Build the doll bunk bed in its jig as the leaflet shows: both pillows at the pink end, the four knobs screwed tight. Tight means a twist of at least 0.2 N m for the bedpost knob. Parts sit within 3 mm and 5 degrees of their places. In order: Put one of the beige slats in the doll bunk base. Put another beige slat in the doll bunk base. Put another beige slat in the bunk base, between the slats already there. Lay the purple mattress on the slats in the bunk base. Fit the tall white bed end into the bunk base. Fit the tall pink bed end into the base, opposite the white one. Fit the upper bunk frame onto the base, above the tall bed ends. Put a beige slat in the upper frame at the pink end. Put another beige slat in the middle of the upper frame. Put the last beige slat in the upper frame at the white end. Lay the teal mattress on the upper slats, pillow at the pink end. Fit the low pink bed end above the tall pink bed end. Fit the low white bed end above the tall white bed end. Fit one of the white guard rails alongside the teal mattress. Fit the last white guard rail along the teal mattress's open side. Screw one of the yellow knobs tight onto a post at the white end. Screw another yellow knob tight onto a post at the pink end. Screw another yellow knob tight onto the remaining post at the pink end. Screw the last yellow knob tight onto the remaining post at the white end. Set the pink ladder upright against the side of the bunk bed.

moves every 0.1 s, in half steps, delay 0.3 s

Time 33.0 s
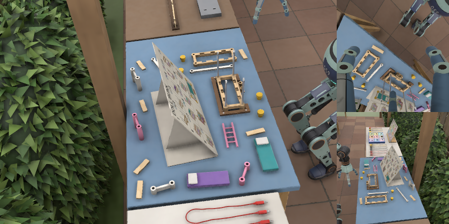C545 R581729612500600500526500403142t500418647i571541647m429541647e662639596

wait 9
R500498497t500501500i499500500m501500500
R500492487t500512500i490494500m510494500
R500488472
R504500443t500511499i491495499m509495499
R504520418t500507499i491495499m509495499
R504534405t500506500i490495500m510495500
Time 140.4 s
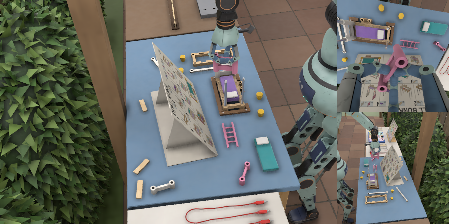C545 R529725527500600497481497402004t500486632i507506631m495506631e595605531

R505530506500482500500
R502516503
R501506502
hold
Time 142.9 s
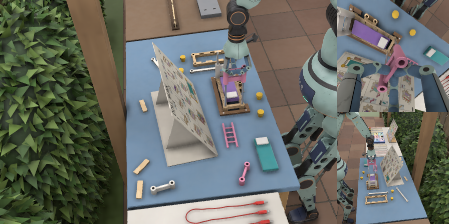C545 R539741531499600496507496400004t500486632i507506631m495506631e589607532

R500560500
R499562498
R499562498
R500562500
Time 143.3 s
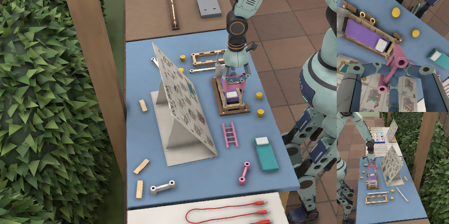C545 R539753531500600496507496400004t500486632i507506631m495506631e580613532

R500556500
R500546500
R500536500
R500522500
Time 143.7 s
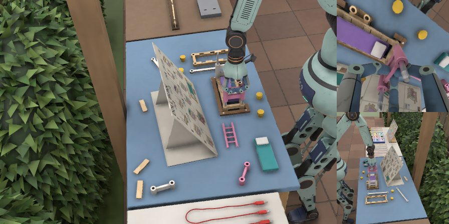C545 R538766531500600496507496400004t500486632i507506631m495506631e569621532

R500510500
hold
hold
Rt500505497i495496496m505495496
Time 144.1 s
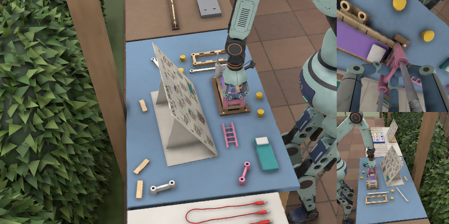C545 R539771531499600496507496400004t500486632i507506630m495506631e565625532

Rt500500499i499500500m501500500
Rt500498500i502501500m498501500
Rt500496500i504502500m496502500
Rt500492501i508504501m490505500
Rt500491501i508503502m489504501
Rt500497501i507502502
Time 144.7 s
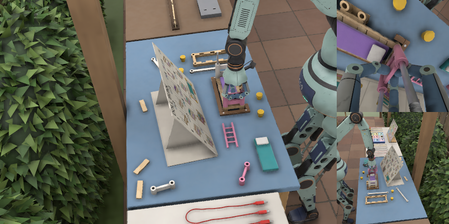C545 R539771531499600496507496400009t500484632i508507630m493507631e565625532

Rm495501501
hold
Ri502501500
hold
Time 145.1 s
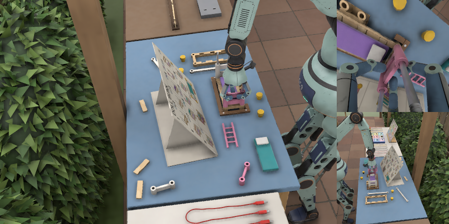C545 R538771531499600496507496400025t500478633i517510632m483511632e565625532

hold
R500498500
R500496500
R500486500
R500472500
R503450500
R503426500
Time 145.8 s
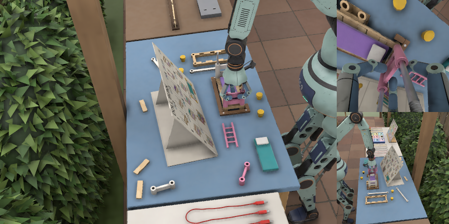C545 R538771531499600496507496400026t500479633i518511632m482511632e565625532

R500410510
R497406525
R492418547
R487442574502498499500
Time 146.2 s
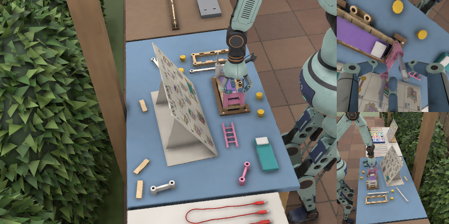C545 R539758531499600496507496400026t500479633i518511632m482511632e578614533

R484470595
R480492600
R480504603504500499500
R482506606504498499500
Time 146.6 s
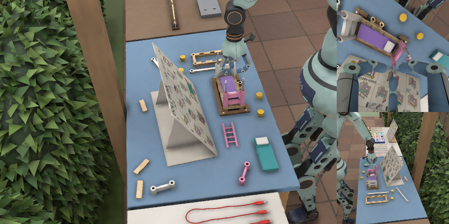C545 R537743541499600496507496400026t500479633i518511632m482511632e587609536

R484508605
R482508606503500500500
R481508605
R481508605504498499500
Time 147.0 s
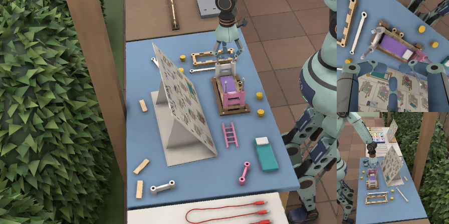C545 R533742563500600497508497400026t500479633i518511632m482511632e584611545

R483508603
R481510602
R482520599504500502500
R482540593
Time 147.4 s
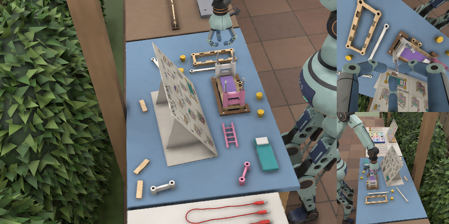C545 R530744586500600498509498400026t500479633i518511632m482511632e579617556

R486562572503498500500
R490584549
R494594525
R497594510
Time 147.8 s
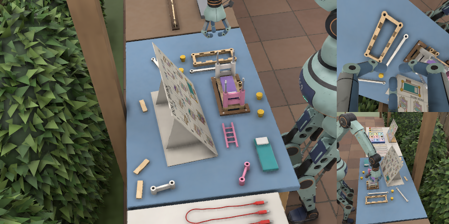C545 R526751610500600499509499400026t500479633i518511632m482511632e573629571

R500578500
R500558497
R499532498
hold
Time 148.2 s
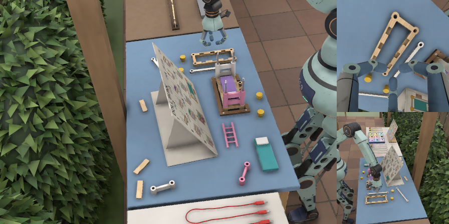C545 R525770615500600499510499401026t500479633i518511632m482511632e566641578

hold
hold
R502502499t500489501i510506502m489506502
R502506499t500485507i517510512m482510512
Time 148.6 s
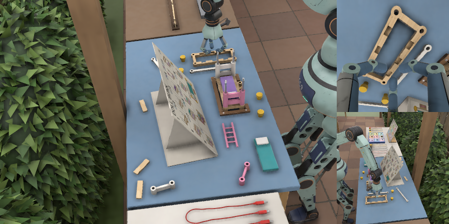C545 R525776615500600500510500401026t500479633i518511632m482511632e564644579

R503506500500502500500t500471513i526515513m474515513
R503506500t500466511i532518510m468518510
R504506499t500465506i529517504m471517504
R504506499t500476501i521512501m479512501
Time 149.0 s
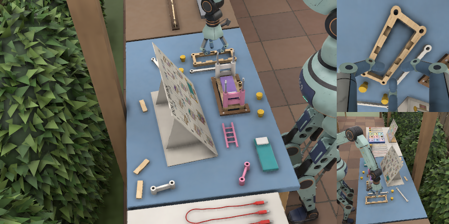C545 R525777614500600500510500400052t500467637i530517640m470518640e564644579

R503506500t500486500
R503508500
R502508499t500498500
R502506499500502500500
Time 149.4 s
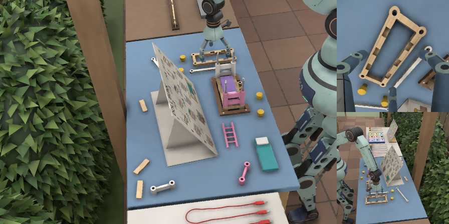C545 R526778614500600500509500400127t500429647i562536647m438536647e564645579

R502506499
R503508500
R503520500
R503532500500502500500
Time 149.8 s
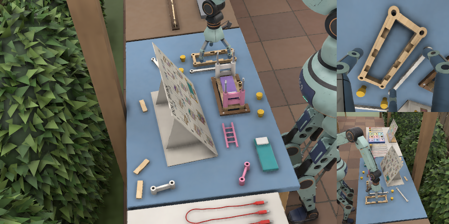C545 R527779614500600500508500400132t500425647i564537647m436537647e564646580

R500534500
R500528500
R500516500
hold
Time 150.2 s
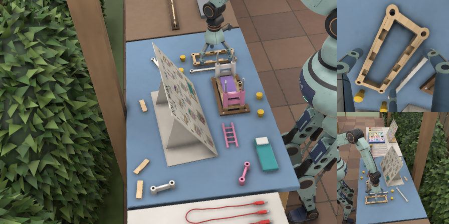C545 R527784614500600500507500400132t500425647i564537647m436537647e562650581

hold
hold
Rt500513500i490494500m510494500
hold
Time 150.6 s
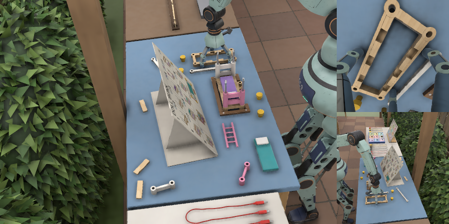C545 R527787614500600500507500400132t500425647i564537647m436537647e562651582

Rt500511500i490494500m510494500
Rt500494500i490494500m510494500
Rt500496500i498498500m502498500
Rt500502501i496497501m503496501
Rt500512501i490494500m510494500
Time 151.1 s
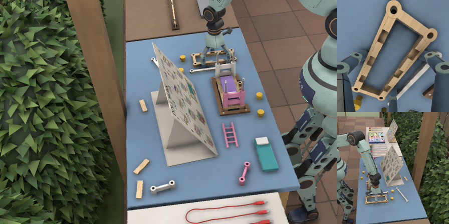C545 R527787614500600500507500400111t500434647i554532647m446532647e562651581

Ri489493500m511493500
Rt500512500i490493499m511493499
Ri494493500m506493500
Ri495492500
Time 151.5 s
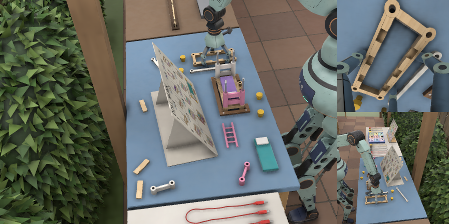C545 R527787614500600500507500400102t500434647i547529647m453529647e562651581

Ri496492500m503492500
hold
R500494500
R500486500i497491500m503491500
R500472500500506500500
R500456500500516500500
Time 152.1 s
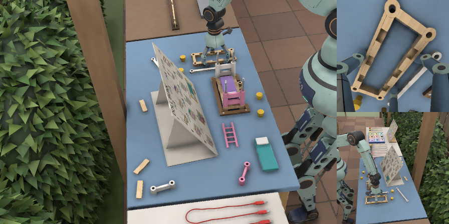C545 R527787614500600500507500400100t500434646i545529647m455529647e562651581

R500436500500526500500
R500414500500538500500i498492500m502492500
R500398500500546500500
R502394499500550500500i494494500m506494500
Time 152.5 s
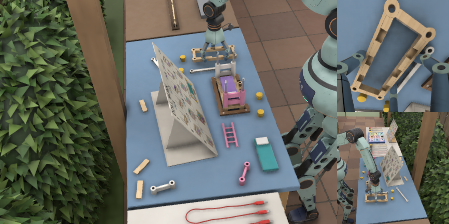C545 R527778614500600500497500400100t500433646i545528647m454528647e565644579

R503394490500550500500
R503398478499548498500
R504408456499550498500
R506428434497550500500
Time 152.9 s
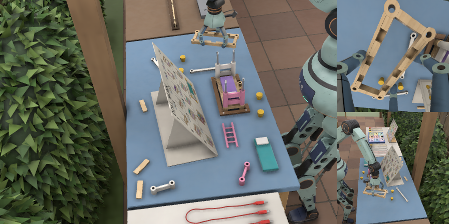C545 R527755613499600501461500408100t500433646i545529647m455529647e573629572

R508452414498548501500
R509474399499548498500
R509490393499548498500
R511500392497550500500
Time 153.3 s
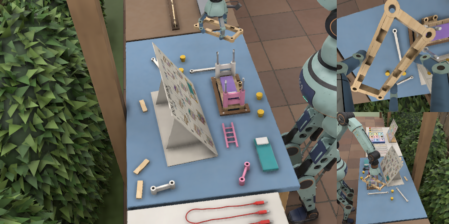C545 R528739600499600501430500429099t500433646i544529647m455529647e581617561

R511504392497550500500
R509506393498550501500
R509508396498548501500
R510514403497544500500
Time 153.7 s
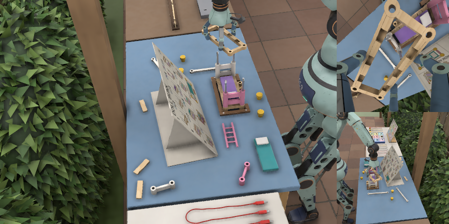C545 R531738577500600501409500459099t500433646i544529647m455529647e584612549

R508520430497532500500
R503524459497518500500
R501520482497508500500
R499510496
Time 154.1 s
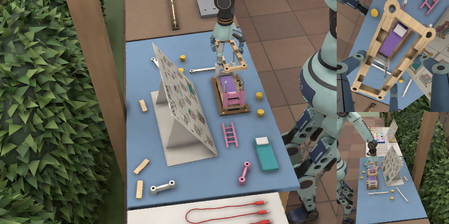C545 R532741557499600501401499490099t500433646i544529647m456529647e585610541

hold
hold
R500500500
R500500497
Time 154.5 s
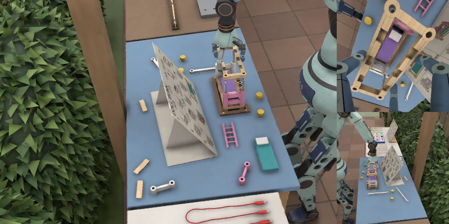C545 R532744555499600500400499493099t500433646i544529647m456529647e583611541

R499502496
R498502494501498502500
R498504497
R500508500
R500512500
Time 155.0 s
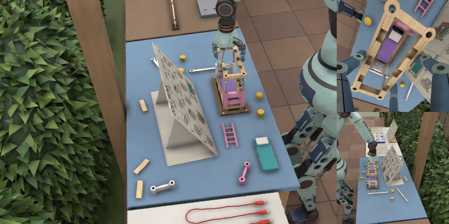C545 R532744554499600500400499493099t500433646i544529647m456529647e583611541

R500514500
R500516500
R500514500
R500512500
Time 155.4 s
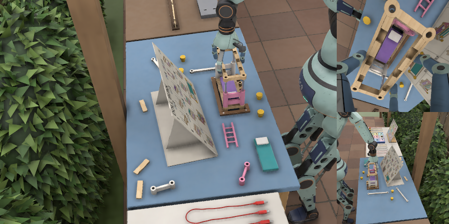C545 R532746554499600500400499492099t500433646i544529647m456529647e581612541

R500510500
hold
hold
hold
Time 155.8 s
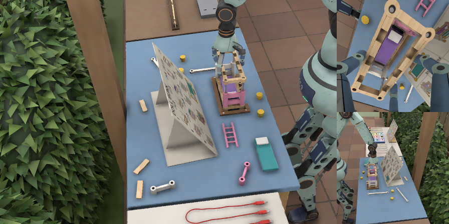C545 R532749554499600500400499492099t500433646i544529647m456529647e580613541

R500516500
R500534500
R500546500
R500548500
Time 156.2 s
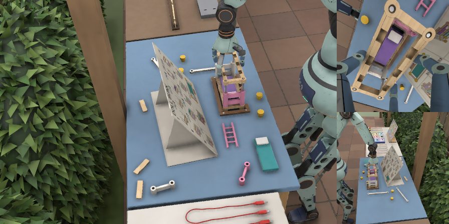C545 R532750554499600500400499492099t500433646i544529647m456529647e578614542

R500540500
R500526500
R500512500500500500500
hold
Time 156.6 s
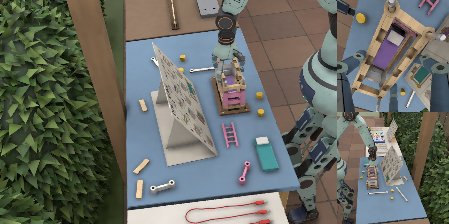C545 R532759554499600500400499492099t500433646i544529647m456529647e571620543

hold
Rt500506501i498496500m502497500
Rt500499500i500499500m500499500
Rt500498500i502501500m498501500
Rt500496500i504502500m496502500
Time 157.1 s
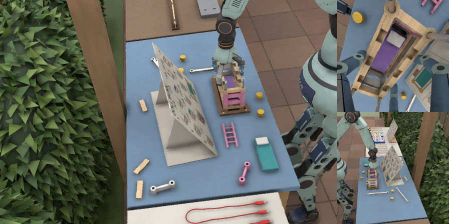C545 R532761554499600500400499492099t500433646i544529647m456529647e570621543

Rt500492500i514506500m487506500
Rt500490500i520508499m481508499
Rt500495500i515506499m485506499
Rt500501500i508502499m492502499
Ri502500500
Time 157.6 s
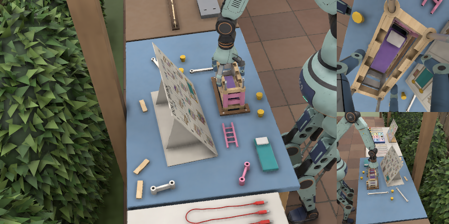C545 R532762554499600500400499492115t500426646i552533647m448533647e570621543

Rt500504500
hold
hold
hold
hold
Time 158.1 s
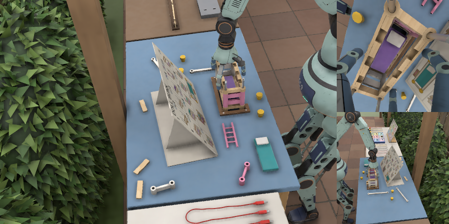C545 R532762554499600500400499492130t500427646i563537647m437537646e570621543

R500498500
R500496500
R500488500
R500478500
R502460499
R502440499
R500430500
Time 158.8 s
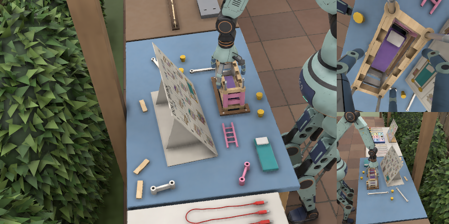C545 R532759554499600500400499492130t500427646i563537647m437537646e572619543

R500430500
R500442500
R500460500
R500476500
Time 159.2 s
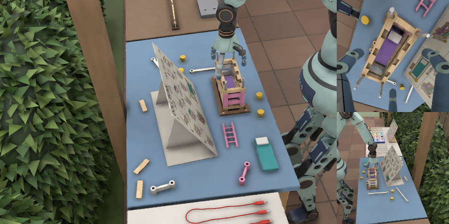C545 R532745554499600500400499492130t500427646i563537647m437537646e583611541

R500490500
hold
hold
B501500500
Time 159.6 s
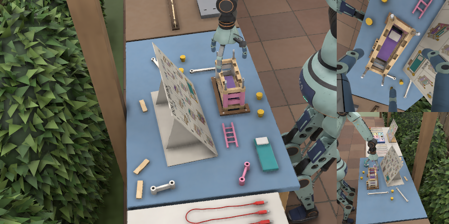C545 R532739554499600500400499492130t500427646i563537647m437537646e587609540

B509504499
B522511498
B535517497
B543521497
B541520497
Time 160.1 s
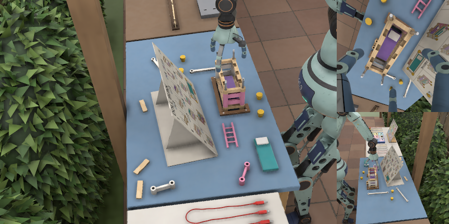C545 R530739553499600500400499493130t500427646i563537647m437537646e583609538

B533516498
B517509499
hold
hold
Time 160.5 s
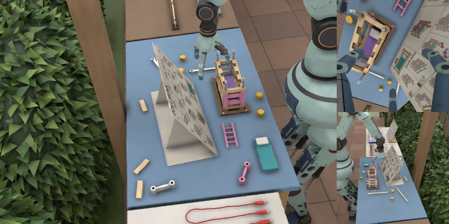C545 R512739543499600501400499493130t500427646i563537647m437537646e567609529

hold
hold
hold
hold
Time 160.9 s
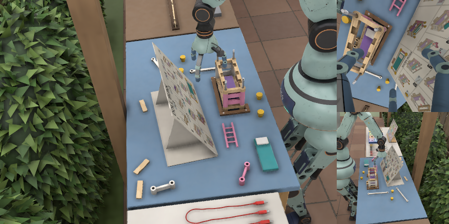C545 R512739543499600500400499493130t500427646i563537647m437537646e566609528

R501500502
hold
hold
R500498500t500501500i499499500m502499500
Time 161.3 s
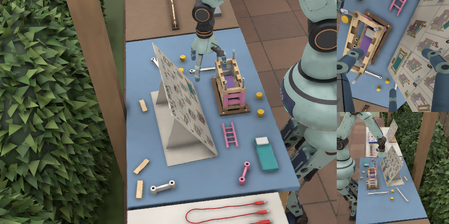C545 R512739543499600500400499493130t500427646i563537647m437537646e566609528

R500480500t500512500i490494500m511494500
R500458500m511494500
R498432497t500510500i490494500m511494500
R491412489500504500500t500505500i490494500m511494500
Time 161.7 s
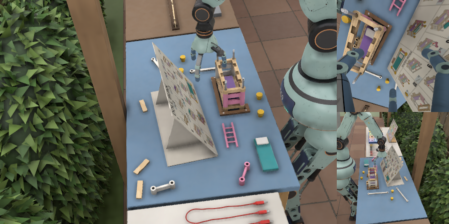C545 R512739543499600500400499493128t500428646i563536647m438536646e566609528

R475412466500510500500t500504500i490494500m511494500
R456426445499514498500t500505500i490494500m511494500
R440456428499518498500t500507500i490494499m510494497
R431482417499522498500t500508500i490494495m510494493
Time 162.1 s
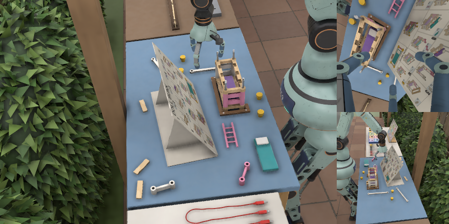C545 R509720539498600501400498497096t500441646i548528647m454527646e577604524

R427496412500522500500t500509501i490494492m511493489
R430502412498522501500t500509500i488493487m510494489
R430504412498524501500t500512494i491495490m504497494
R429504414497524500500t500512490i496498494m503498496
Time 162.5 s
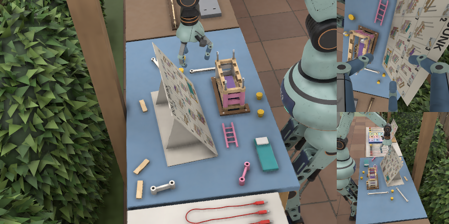C545 R495714523500600501401500512070t500450646i535520642m467519640e570607520

R427504412498522501500t500512488i498499498
R429502414498522501500t500510494i498499499m503499498
R429502411498522501500t500508500i491495496m509495496
R430502412498522501500t500498501i499500500m501500500
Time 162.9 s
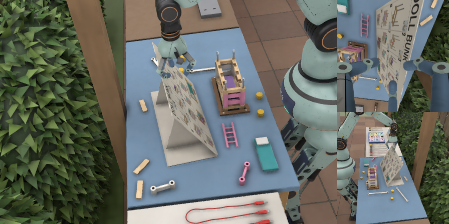C545 R479715504500600501404500529049t500465638i527516633m473515633e557614513

R429504411498524501500t500499497
R429506414498524501500t500500496i503501501m497501501
R430516415498522501500t500504497i494496497m506496497
R434530420498520501500t500499501i501500501m499501501
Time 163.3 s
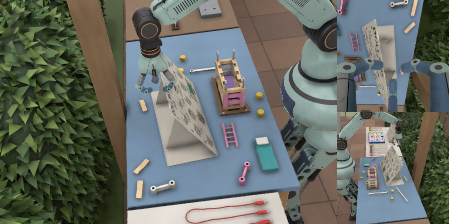C545 R466715487501600501410500543040t500469636i523513631m477513631e548623507

R446558436498516501500t500502499i499499500m501499500
R461586454498512501500t500499499i505503502m495503502
R479604476t500500499i503502501
R491610492498502504500
